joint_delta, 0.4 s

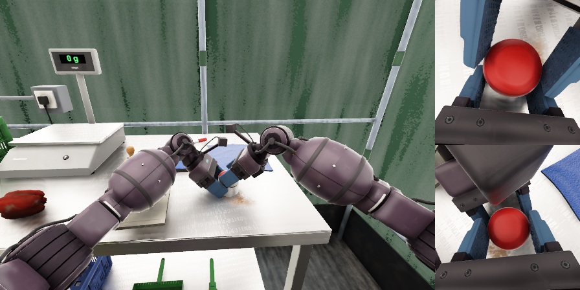R joints 80 47 -36 90 -99 67 -19, 786 -73 63, 27 64 -72, 92 -40 0, 60. L joints 86 22 -28 62 -95 84 -60, 791 -51 22, -13 -72 -69, -98 18 0, 61. Torso joints 132. Camera 294 -6 365, 92 -6 -39, -6 -100 0

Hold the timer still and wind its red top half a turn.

R494508489543409479645515 L499500500503498497504495
